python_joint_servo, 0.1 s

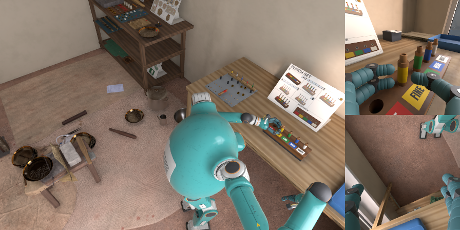R joints 121 120 -97 131 -71 93 124, 278 -403 239, 0 0 -100, 0 100 0, 126, tips 0 -75 146, 12 74 147, -12 74 147. L joints 17 29 -16 109 -156 23 -84, 565 156 82, 89 -43 -14, -44 -90 -1, 23, tips 0 21 130, 12 -19 130, -12 -19 131. Torso joints 471. Base. Camera -319 -656 1306, 13 65 -75, 98 -19 0
right.servo_j([2.105, 2.099, -1.693, 2.295, -1.234, 1.620, 2.173])
right.gripper.move(0.126)
right.move_thumb(0.000, -0.075, 0.146)
right.move_index(0.012, 0.074, 0.147)
right.move_middle(-0.012, 0.074, 0.147)
left.servo_j([0.304, 0.503, -0.272, 1.911, -2.730, 0.406, -1.467])
left.gripper.move(0.023)
left.move_thumb(0.000, 0.021, 0.130)
left.move_index(0.012, -0.019, 0.130)
left.move_middle(-0.012, -0.019, 0.131)
torso.move(0.471)
base.move(0.000, 0.000, 0.000)

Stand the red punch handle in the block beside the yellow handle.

right.servo_j([2.105, 2.098, -1.694, 2.294, -1.235, 1.619, 2.173])
left.servo_j([0.247, 0.518, -0.183, 2.043, -2.665, 0.589, -1.499])
left.move_index(0.012, -0.020, 0.130)
